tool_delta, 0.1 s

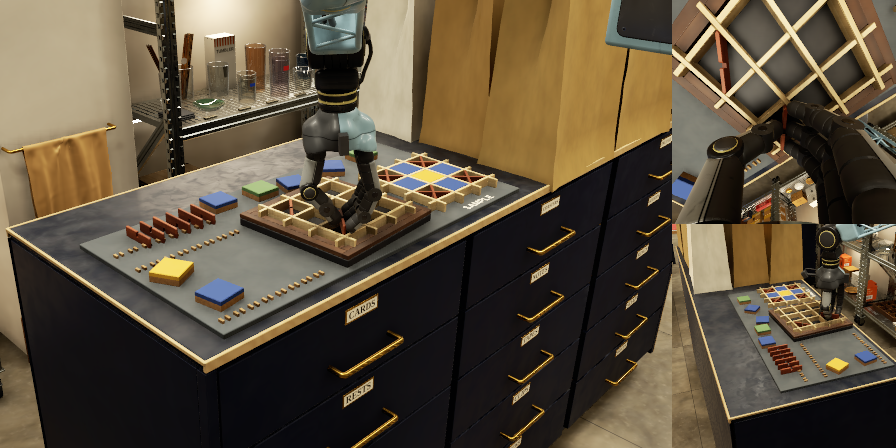R 21 508 1130, 6 100 1, 99 -6 12, 1, tips 0 -13 175, 30 12 178, 0 12 178, -30 11 178. Base. Camera 574, 1 42 91, 100 -2 0

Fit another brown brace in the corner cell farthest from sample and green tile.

R499501495500500500501t500499500i500501500m500501500r500501500 B500500500
